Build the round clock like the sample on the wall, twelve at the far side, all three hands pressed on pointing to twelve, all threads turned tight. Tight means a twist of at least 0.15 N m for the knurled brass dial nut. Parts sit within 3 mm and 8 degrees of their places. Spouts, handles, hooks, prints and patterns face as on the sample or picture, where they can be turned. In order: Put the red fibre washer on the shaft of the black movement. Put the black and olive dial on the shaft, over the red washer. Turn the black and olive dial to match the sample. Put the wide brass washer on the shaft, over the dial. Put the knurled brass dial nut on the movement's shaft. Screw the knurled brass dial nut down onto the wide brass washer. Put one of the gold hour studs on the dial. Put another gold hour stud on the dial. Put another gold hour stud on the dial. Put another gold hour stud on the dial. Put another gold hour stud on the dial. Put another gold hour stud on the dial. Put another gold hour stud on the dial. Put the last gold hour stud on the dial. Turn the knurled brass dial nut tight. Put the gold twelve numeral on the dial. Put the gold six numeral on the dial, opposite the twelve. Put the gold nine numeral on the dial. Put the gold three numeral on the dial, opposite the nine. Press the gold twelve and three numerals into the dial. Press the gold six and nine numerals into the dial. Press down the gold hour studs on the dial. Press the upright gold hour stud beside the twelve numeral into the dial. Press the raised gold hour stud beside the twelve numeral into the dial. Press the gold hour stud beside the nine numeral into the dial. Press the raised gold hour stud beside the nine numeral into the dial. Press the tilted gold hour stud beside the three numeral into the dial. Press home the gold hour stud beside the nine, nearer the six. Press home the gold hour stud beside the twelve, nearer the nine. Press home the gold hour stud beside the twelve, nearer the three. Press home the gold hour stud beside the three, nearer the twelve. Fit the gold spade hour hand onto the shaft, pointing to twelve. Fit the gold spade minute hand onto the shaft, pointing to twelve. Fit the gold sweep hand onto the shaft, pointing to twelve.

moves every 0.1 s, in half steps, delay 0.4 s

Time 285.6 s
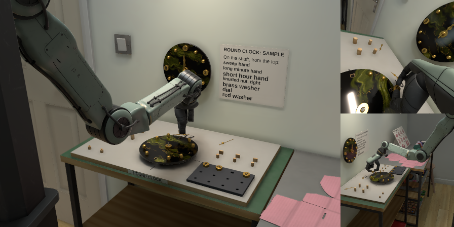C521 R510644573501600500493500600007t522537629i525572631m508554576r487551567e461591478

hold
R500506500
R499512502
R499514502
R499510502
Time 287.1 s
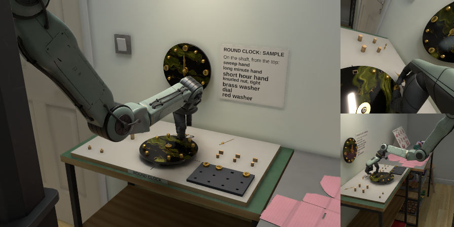C521 R510650573500600501490499600007t522537629i525572631m508554576r487551567e462591478

Rt500502499
Rt500501500i500499500m500500501
Rt500499500i501500500m500501499r500500499
Ri500501500
R500498500t500499500i500502500
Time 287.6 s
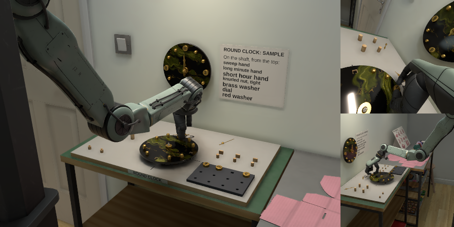C521 R510650573500600501490499600007t522537629i524572631m508554577r487551568e462591478

R500492500t500498500
R500488500t500497500i499505500m500499503r500499502
R500484500t500496500i499507500m500498508r500499506
R500484500t500498500m500498509r500498509
R500490500m500499509r500498508
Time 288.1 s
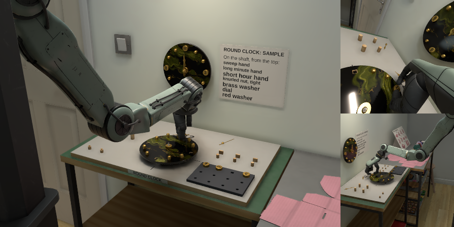C521 R510649573500600500490500600010t522535629i524574631m508555576r487551567e462591478

Rr500499506
Rm500500504
Rr500500502
R502500497
R507500483
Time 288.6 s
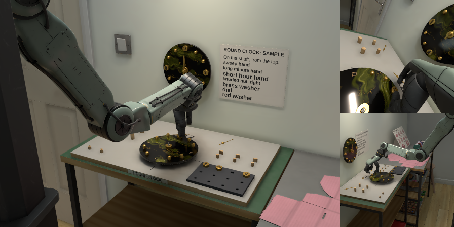C521 R510646573500600500490500600015t522532629i523580631m508552587r487549578e462591478

R516500465
R523500444
R530502429
R535502425
R536502423
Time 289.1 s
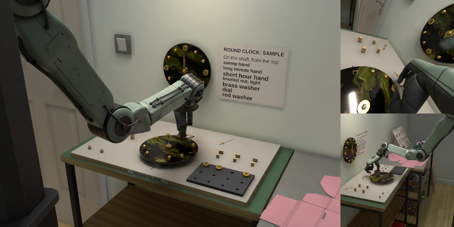C521 R512646570500600501490499600015t522532629i523580631m508552589r487549579e462592476

R537502422
R535502421
R534502422
R533502424
R531500432
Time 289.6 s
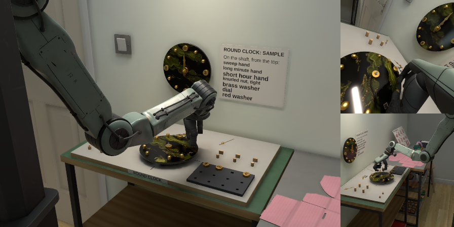C521 R521647549500600501490499600015t522532629i523580631m508552589r487549579e462596466

R526500443
R519502460
R511502477
R503500490
hold
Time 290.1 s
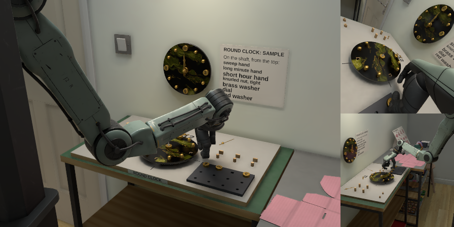C521 R529647530500600501490499600015t522532629i523580631m508552589r487549579e463598458

R500500500
hold
R500502500
R500510500
R498518499
R498522499
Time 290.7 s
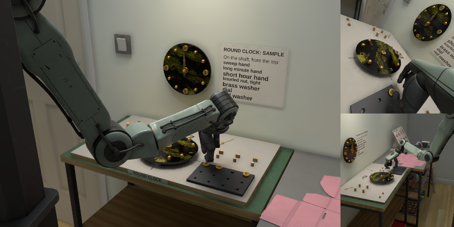C521 R531647527500600501490499600015t522532629i523580631m508552589r487549579e463598457

R500524500
R500520500
R500516500
R500512500
R500506500
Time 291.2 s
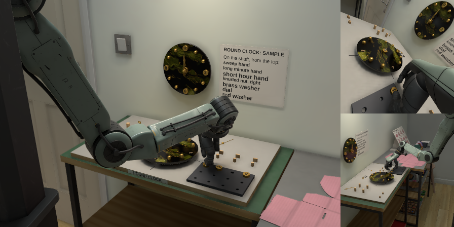C521 R531653526500600500490500600015t522532629i523580631m508552589r487549579e463598457

hold
hold
R500500500t500503500i500496500
Rt500505500i500495500
Ri501495500
Ri501495500
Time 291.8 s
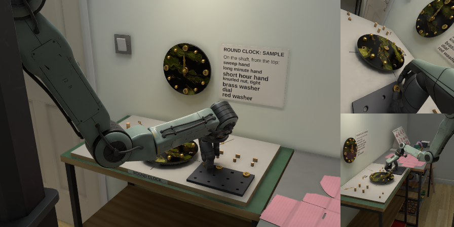C521 R531655526500600501490499600015t522532629i523580631m508552589r487549579e463598457

Ri501495500
Rt500497500i500495500
Ri500495500
Rt500501499i500499499
Rt500505499i500498498m500500497r500500498
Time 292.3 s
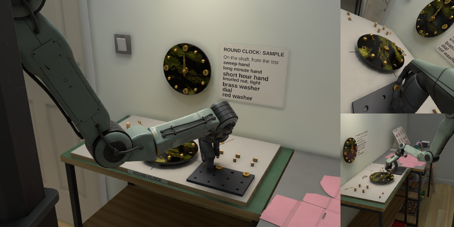C521 R531655526500600500490500600007t522537629i524573631m508552589r487549579e463598457

Rm500499496r500500496
Rt500505499i501495498
Rt500503499i501496498m500500496r500500497
Rt500502499i500497499m500500496r500500497
Rr500501497
R500498500m500501498
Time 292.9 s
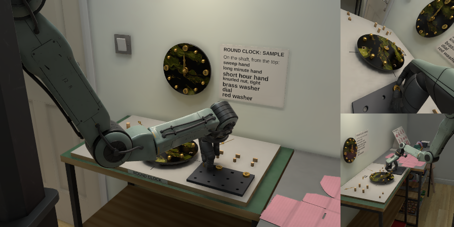C521 R531655526500600500490500600006t522536629i524571631m508552586r487549577e463598457

R500492500
R500478500
R500460500
R485452503
R461452507
